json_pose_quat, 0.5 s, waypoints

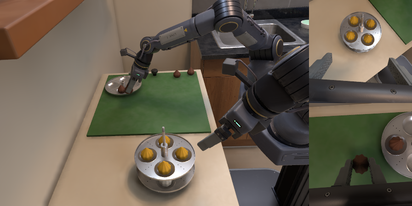R 661 -133 98, 50 2 -86, 4 -100 0, 32. L 382 370 283, 44 -36 -82, -64 -77 0, 110. Base. Camera 496 783 659, 5 -81 -58, -100 -2 -6
{"right": {"position": [0.661, -0.133, 0.098], "rotation": [0.005, -0.965, -0.019, -0.260], "gripper": 0.032}, "left": {"position": [0.382, 0.370, 0.283], "rotation": [0.101, 0.897, -0.325, 0.283], "gripper": 0.110}, "base": [0.000, 0.000, 0.000]}

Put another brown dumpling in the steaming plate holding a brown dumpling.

{"right": {"position": [0.769, -0.285, 0.097], "rotation": [-0.017, -0.964, 0.056, -0.259], "gripper": 0.031}}
